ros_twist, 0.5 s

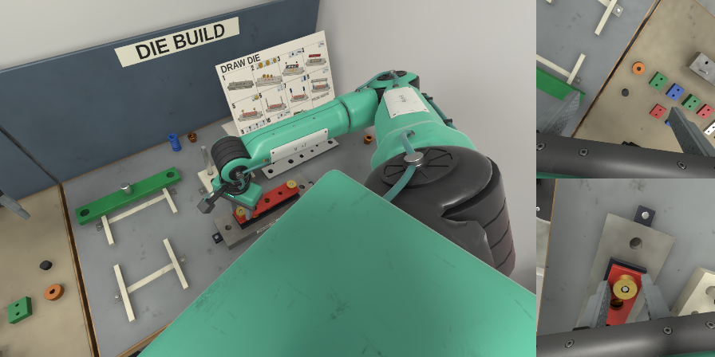R 398 -263 78, 0 -1 -100, 96 27 0, 38. L 600 141 253, 0 0 -100, -15 99 0, 110. Base. Head -47 53. Camera 107 -55 685, 41 -44 -80, -73 -69 0

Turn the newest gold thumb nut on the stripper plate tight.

right_twist: {linear: {x: 0.001, y: 0.001, z: 0.000}, angular: {x: 0.00, y: 0.01, z: 2.05}}
right_gripper: {position: 0.038}
left_twist: {linear: {x: 0.000, y: 0.000, z: 0.000}, angular: {x: 0.00, y: 0.00, z: 0.00}}
left_gripper: {position: 0.110}
cmd_vel: {linear: {x: 0.000, y: 0.000}, angular: {z: 0.000}}
head: {pan: 0.00, tilt: 0.00}
